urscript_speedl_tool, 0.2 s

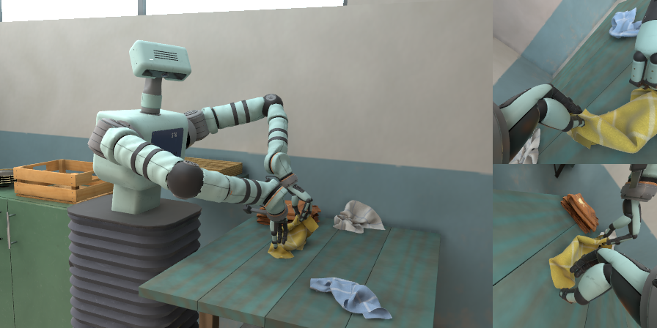R 112 470 1365, 1 100 2, 42 -2 91, 32, tips 13 17 104, 18 62 105, 4 62 105. L 195 425 1488, 0 100 0, -91 0 41, 0, tips 10 -31 105, 18 -39 105, 3 -40 106. Base. Camera 1324, 0 16 99, 100 -3 0

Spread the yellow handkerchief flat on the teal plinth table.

speedl(in_tool([-0.001, 0.022, 0.043, -0.02, -0.01, -0.04]), a=5) # right
rq_move(150) # right
set_thumb([0.000, 0.000, 0.000]) # right
set_index([0.000, 0.000, 0.000]) # right
set_middle([0.000, 0.000, 0.000]) # right
speedl(in_tool([0.000, 0.000, 0.000, 0.00, 0.00, 0.00]), a=5) # left
rq_move(255) # left
set_thumb([0.000, 0.000, 0.000]) # left
set_index([0.000, 0.000, 0.000]) # left
set_middle([0.000, 0.000, 0.000]) # left
set_base([0.000, 0.000, 0.00])
